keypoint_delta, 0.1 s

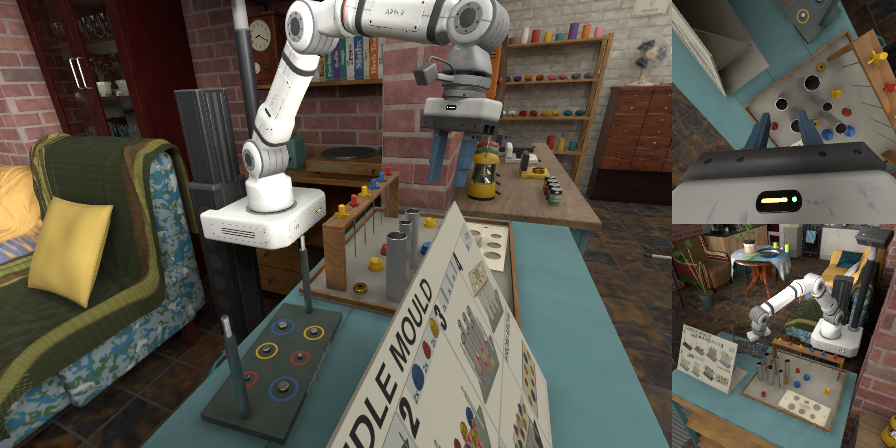R 177 150 537, -15 98 -11, -58 0 82, 39. Base. Camera 416, -2 39 92, 100 5 0

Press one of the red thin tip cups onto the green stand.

R510504486486499500502500509 B500500500
